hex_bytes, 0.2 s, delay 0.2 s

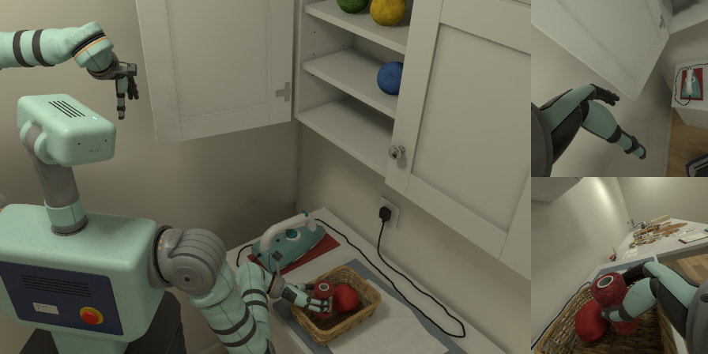R 150 1115 991, 83 38 41, 44 0 -90, 47, tips 12 10 105, 17 70 105, 3 70 105. L -314 552 1052, 4 100 -2, -8 -2 -100, 81, tips 13 10 103, 18 -89 104, 3 -89 105. Camera 1253, 0 58 81, 100 1 0

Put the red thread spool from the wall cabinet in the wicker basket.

7CB7FC80F800800800982800800800800800800800800800800800800800800800000800800800800800800800800800
